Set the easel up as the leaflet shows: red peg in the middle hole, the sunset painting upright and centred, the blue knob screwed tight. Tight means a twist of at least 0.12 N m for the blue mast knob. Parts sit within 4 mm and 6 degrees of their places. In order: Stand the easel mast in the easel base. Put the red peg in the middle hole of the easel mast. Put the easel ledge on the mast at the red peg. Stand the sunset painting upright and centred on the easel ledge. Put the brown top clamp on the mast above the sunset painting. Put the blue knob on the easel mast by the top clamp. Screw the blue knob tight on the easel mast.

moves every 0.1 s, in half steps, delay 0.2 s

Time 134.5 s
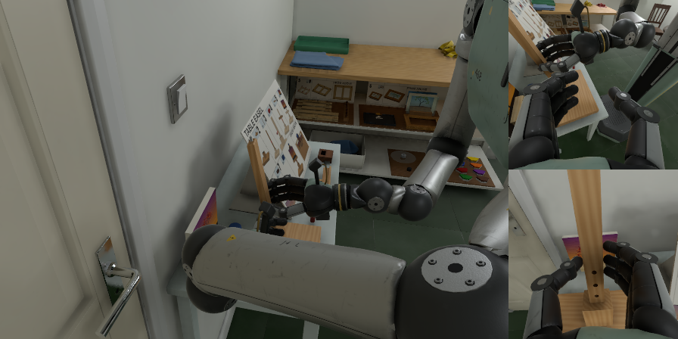C533 R506634423405523520520501598035t500473645i523526646m500526646r477526646e623624464 L515624381555536575581498442046t500533645i523469647m500469647r477469647e535556290

R540492494t500498500
R550488490r500501500
R542490493
R526492497e523498494
R515496499e514500493
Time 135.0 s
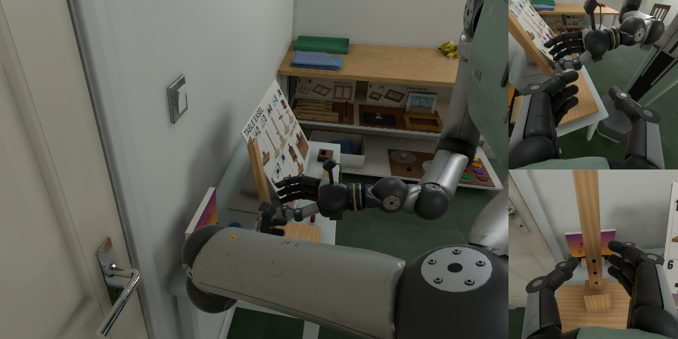C533 R516632421405523520520501598045t500468645i523531646m500531646r477531646e630624464 L515624381555536575581499442046t500533645i523469647m500469647r477469647e535556290

Re505500496
hold
hold
hold
hold
hold
